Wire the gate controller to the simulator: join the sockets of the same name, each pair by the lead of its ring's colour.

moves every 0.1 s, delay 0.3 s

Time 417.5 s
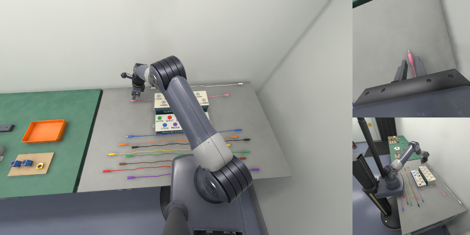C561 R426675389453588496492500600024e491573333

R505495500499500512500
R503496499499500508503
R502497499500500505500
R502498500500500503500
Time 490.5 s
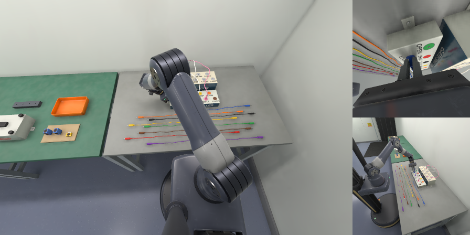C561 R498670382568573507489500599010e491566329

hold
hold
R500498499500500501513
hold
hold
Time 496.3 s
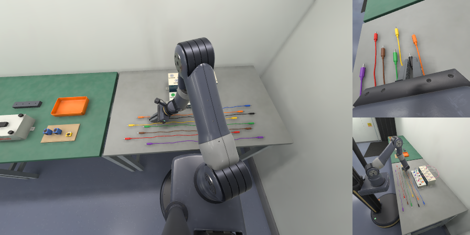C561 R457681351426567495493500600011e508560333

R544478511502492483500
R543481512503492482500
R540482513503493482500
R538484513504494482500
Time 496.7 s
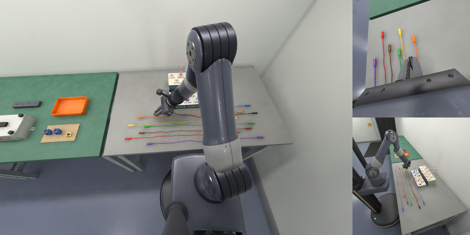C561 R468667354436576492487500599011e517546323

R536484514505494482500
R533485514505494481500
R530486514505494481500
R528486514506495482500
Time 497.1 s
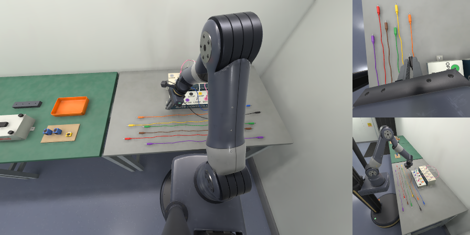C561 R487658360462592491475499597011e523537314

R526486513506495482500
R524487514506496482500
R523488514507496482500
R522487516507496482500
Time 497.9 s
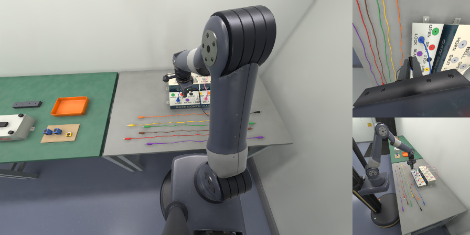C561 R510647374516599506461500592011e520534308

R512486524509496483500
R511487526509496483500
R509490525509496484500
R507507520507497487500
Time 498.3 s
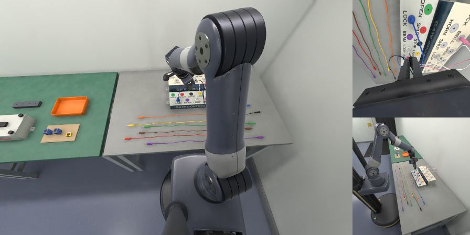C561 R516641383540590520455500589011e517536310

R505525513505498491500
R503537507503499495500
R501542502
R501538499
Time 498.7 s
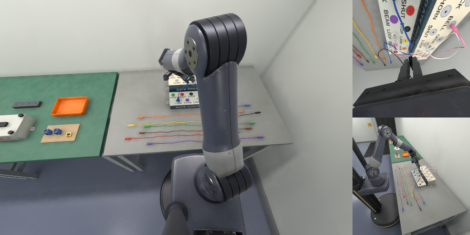C561 R520640393555578531451500587011e513540315

R501529499
R500519499
R500510499
R501505499
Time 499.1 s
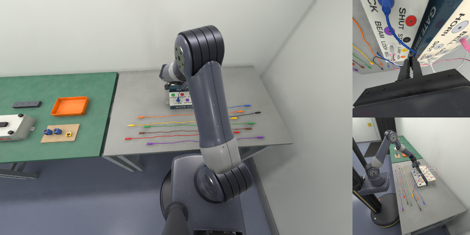C561 R520657395559574533450501587011e508549324

R501502499
R501501499
hold
hold
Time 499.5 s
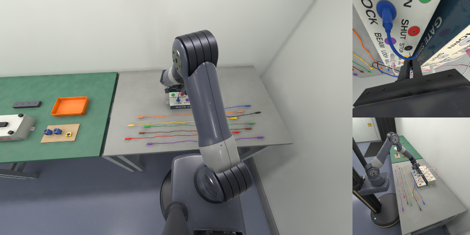C561 R520663395558574533450501587011e507553327

hold
hold
R501504499
R501510499
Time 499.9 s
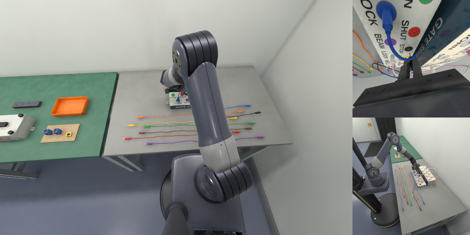C561 R520663395558574533450500587011e507553327

R501511499
R501509499
hold
R500502499
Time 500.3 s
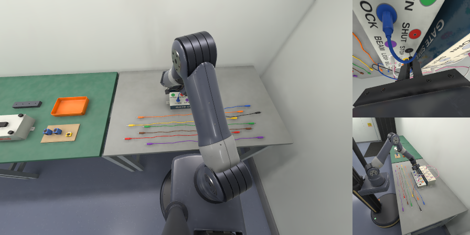C561 R520666394558574533450500587011e507554328

hold
hold
hold
R501506499
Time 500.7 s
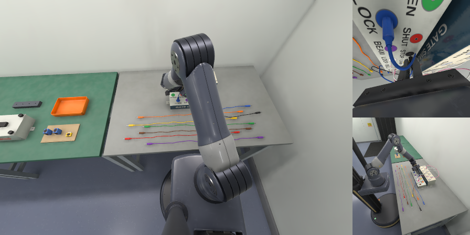C561 R520668395559574533450500587011e506556329

R501511499
R501513499
R501514499
R501513500
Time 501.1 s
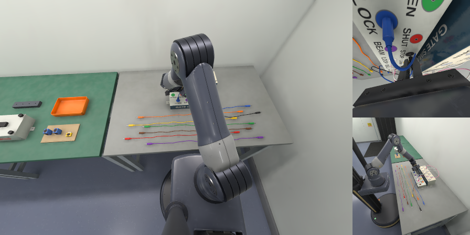C561 R520668395559574533450500587011e506556329

hold
R501507499
R501504499
R501501499
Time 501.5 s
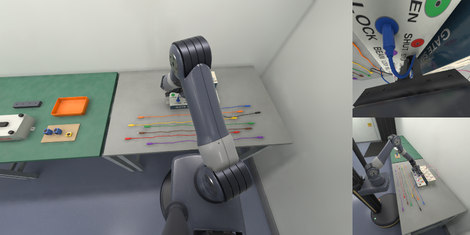C561 R520670395560573534450500587011e505558331

R501498499
hold
R500497499
hold
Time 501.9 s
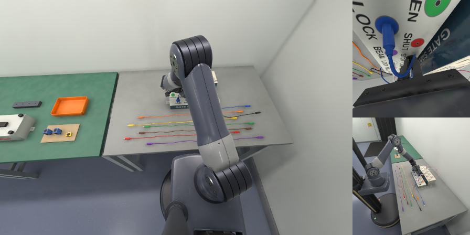C561 R520670395559574534450500587011e505557330

hold
R500504499
R500509499
R500510499
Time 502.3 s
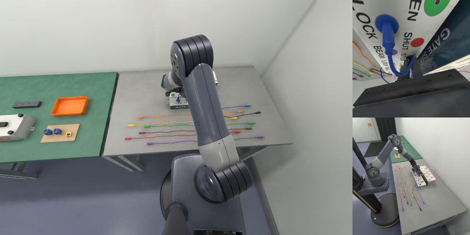C561 R520670394558574533450501587011e506557330

hold
R500506499
R501502499499499502512
hold
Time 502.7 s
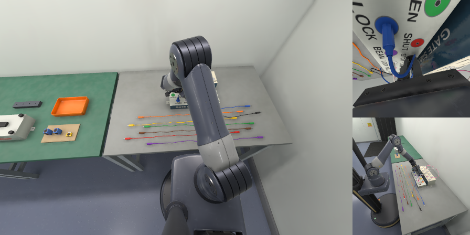C561 R520670395559573534450500587011e505558331

R500501499
hold
R500497499
R498484497
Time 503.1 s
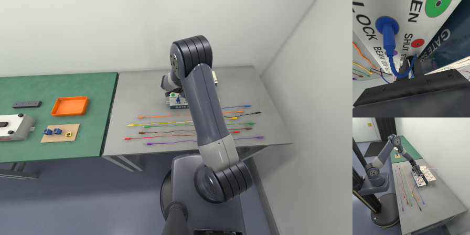C561 R520671394558574534450500586023e505557330

R496470495
R497463494499497502500
R500465493497493504500
R506475493496489505500
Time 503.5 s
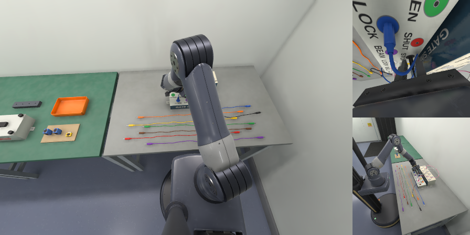C561 R519668394558574534450500586023e506555328

R511486494495485507500
R514490495494484507500
R514491495494484507500
R513492494493484507500
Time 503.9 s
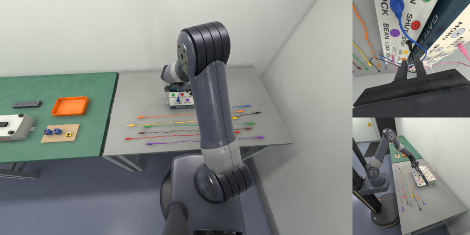C561 R519654392551578536441500581023e511544319

R513492493493484506500
R513493493492484505500
R513495493492484505500
R514496493491483504500
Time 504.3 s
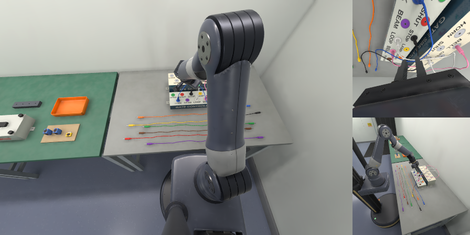C561 R525650389530587538421500562023e523535311

R514497492491483504500
R514498492491483503500
R514498492491483503500
R514499492491483502500
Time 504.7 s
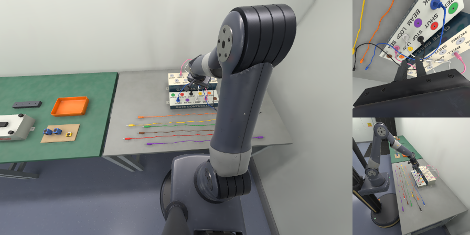C561 R531648387515593533409500541023e530532308

R514500492491483501500
R514501492490484501500
R515500492490484501500
R516500491491484500500
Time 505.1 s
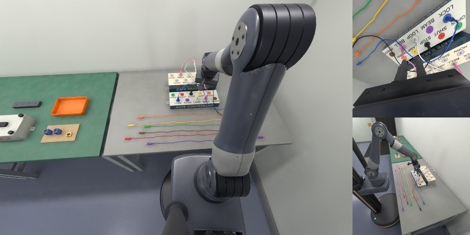C561 R537647383504597522401500516023e535532308

R516500491491484499500
R516500492491484498500
R517500492490484498500
R516499491490484497500
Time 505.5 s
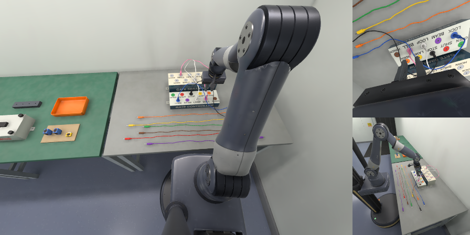C561 R543647380499600510400500495023e538534310

R517499491491484497500
R517499491492484496500
R517500492492484496500
R517499492491484495500
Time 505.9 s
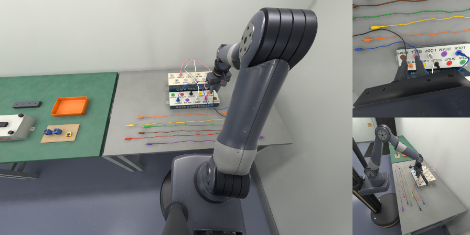C561 R551647376502600493405500467023e541536314

R518499493492484495500
R518499493492484494500
R518499493493484494500
R518499493493484493500
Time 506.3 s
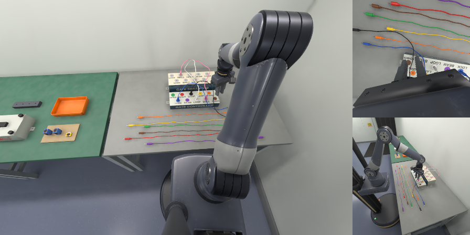C561 R558647373512598482416500445023e542538317

R518499493494484493500
R518501493494484493500
R518502494494484492500
R519505494495484491500
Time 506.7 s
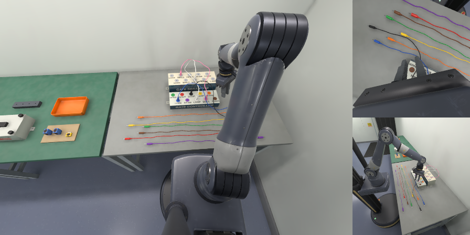C561 R566647371526594476432500426023e542539318

R519507495496484491500
R518509494496484492500
R518510495496484491500
R518512496497484491500
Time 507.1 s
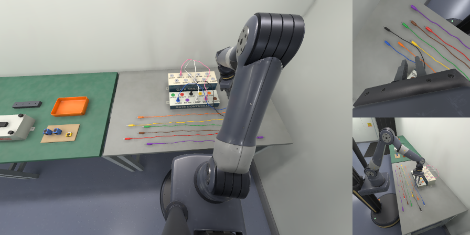C561 R573648369540589477450500413023e542540319

R518515496498484491503
R519518496498484490500
R518519497499484490500
R517519497500484491500
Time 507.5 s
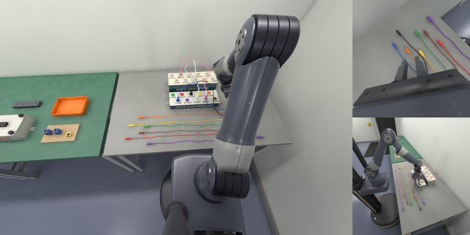C561 R582654367558580485476500403023e542542322

R516519497500485491500
R513521498500489493500
R510522499501493496500
R507518499501496498500
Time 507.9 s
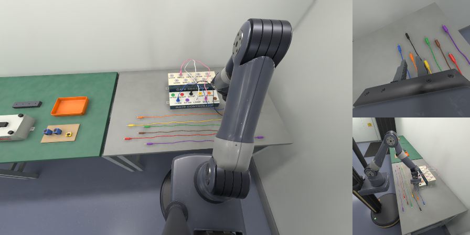C561 R590663365571571500500500400026e543547327

R504510500
R502505500500500500500
R501503500
hold
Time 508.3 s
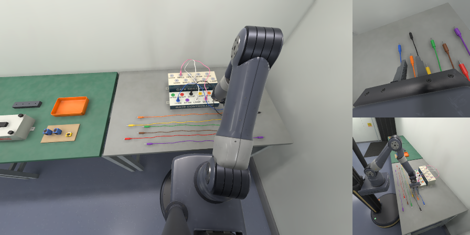C561 R594671365574567507510500400026e546553332

R500500499
hold
hold
R506507501500501500494
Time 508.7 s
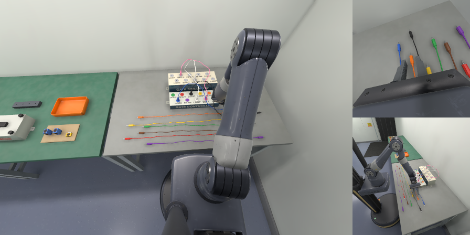C561 R594673365574567507509500400026e546553333

R511515502500502500500
R513519502500502500500
R510517502
R506514501
R504511500
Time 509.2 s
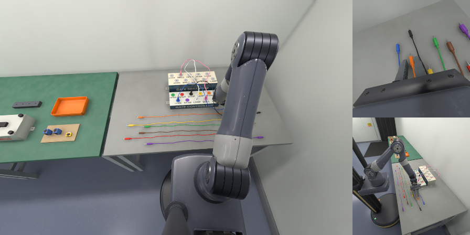C561 R598678366574567505507500400020e549558336

hold
R501502499
hold
R501502499500500501480
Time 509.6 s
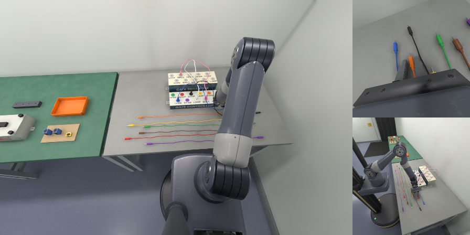C561 R600683367574567505507500400020e551562339

hold
hold
hold
hold
hold
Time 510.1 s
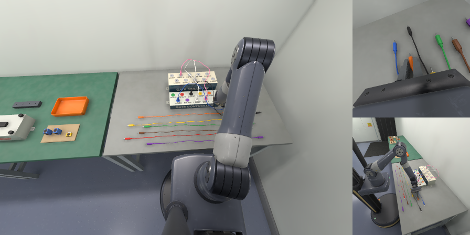C561 R600683366574567505507500400011e551562339

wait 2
R500489500
R499475500500500502500
R491468500500501507500
R482471501499501512500
R477477501499500515500
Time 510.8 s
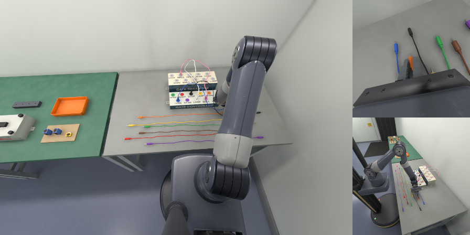C561 R599677366573568505507500400011e550558335

R475485502499500518500
R474487503499500519500
R474487505499500519500
R474487505499501519500
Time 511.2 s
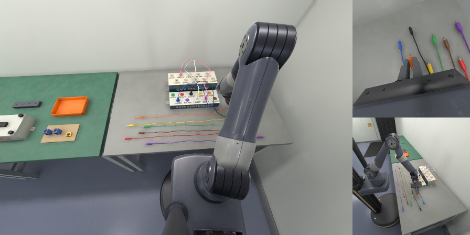C561 R592668367560580504506500400011e548548327

R475487506499501519500
R475487506499500519500
R475486506499500519500
R476485507499500519500
